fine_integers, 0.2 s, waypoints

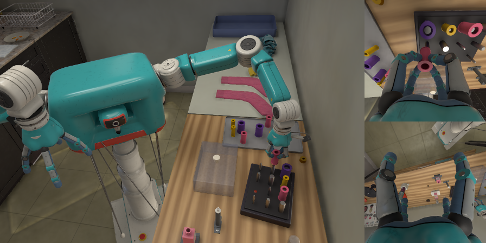R 468 -136 485, 0 0 -100, 0 100 0, 126, tips 0 -73 123, 72 0 123, 0 72 123, -72 0 123. L 419 559 161, -1 0 -100, 100 10 -1, 21, tips 0 17 121, 17 0 122, 0 -17 122, -17 0 122. Base. Camera 989 54 969, -73 19 -66, 31 95 -8
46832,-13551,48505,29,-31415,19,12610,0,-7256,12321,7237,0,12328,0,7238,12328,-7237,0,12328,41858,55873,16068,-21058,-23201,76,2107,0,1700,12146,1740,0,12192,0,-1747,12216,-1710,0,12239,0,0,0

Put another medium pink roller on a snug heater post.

46780,-13544,48522,11,-31409,-5,12610,0,-7253,12323,7235,0,12329,0,7235,12329,-7235,0,12329,42157,55592,15930,-21004,-23243,85,610,0,-1091,10033,-2324,0,8619,0,2261,8627,2366,0,8568,-2,-2,5
